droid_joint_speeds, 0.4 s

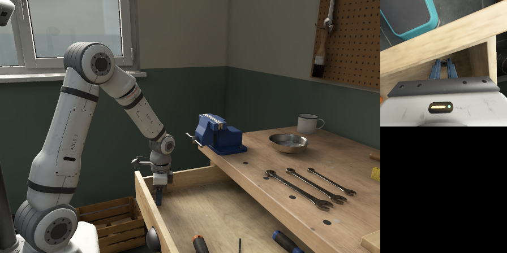R joints -30 18 127 5 39 40, 391 204 14, -8 2 -100, 25 97 0, 15. Torso joints 299. Camera 170 -675 574, 35 89 -30, 93 -36 0

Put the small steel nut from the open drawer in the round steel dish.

[0.05, -0.10, -0.07, -0.02, 0.15, -0.03, 1.00, 0.000]
